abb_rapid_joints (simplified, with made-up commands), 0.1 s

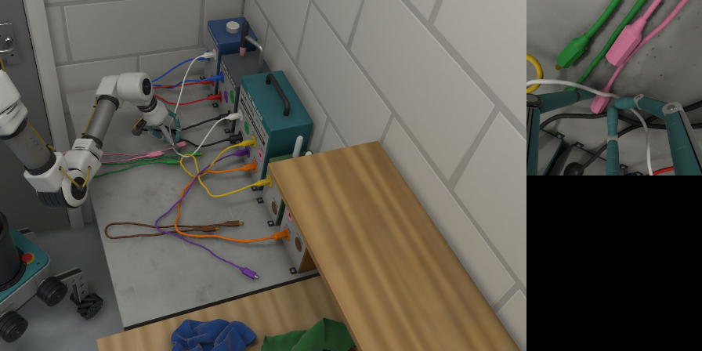R joints 7 22 -22 104 4 -87 -37, 549 -308 15, 37 -19 -91, 47 88 1, 21, tips 0 -34 200, 4 5 198, -11 3 201. Torso joints 482. Base. Camera -438 -1157 1372, 59 30 -75, 58 -81 13
MoveAbsJ [7.0,22.0,-21.8,104.4,4.1,-86.6,-37.4], v10, fine, tool0;
g_MoveTo 21.5;
Set_thumb [0.0,-33.7,199.7];
Set_index [3.9,5.4,198.4];
Set_middle [-10.6,3.2,200.5];
Set_torso [481.6];
Set_base [0.0,0.0,0.0];

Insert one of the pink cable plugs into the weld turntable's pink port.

MoveAbsJ [7.4,22.0,-22.0,103.9,4.0,-86.8,-37.5], v20, fine, tool0;
g_MoveTo 25.5;
Set_thumb [0.0,-37.7,199.7];
Set_index [7.4,4.7,199.6];
Set_middle [-11.7,3.0,200.6];
Set_base [-0.1,0.1,0.0];
